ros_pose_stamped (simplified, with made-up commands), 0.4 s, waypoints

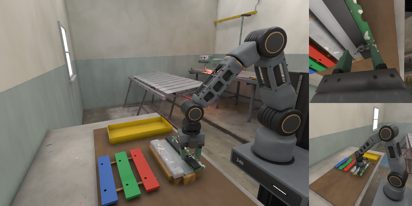R 420 -86 1002, 0 0 -100, -95 30 0, 51. Base. Camera 746 401 1404, -33 -89 -30, -93 36 -3
pose: {position: {x: 0.4196, y: -0.0858, z: 1.0022}, orientation: {x: -0.593, y: 0.805, z: -0.001, w: 0.002}}
gripper: {position: 0.0514}
base: {forward: 0.0000, left: 0.0000, turn_left: 0.000}

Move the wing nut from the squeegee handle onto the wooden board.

pose: {position: {x: 0.4104, y: -0.0962, z: 1.0022}, orientation: {x: -0.593, y: 0.805, z: 0.001, w: 0.001}}
base: {forward: -0.0001, left: 0.0000, turn_left: -0.001}
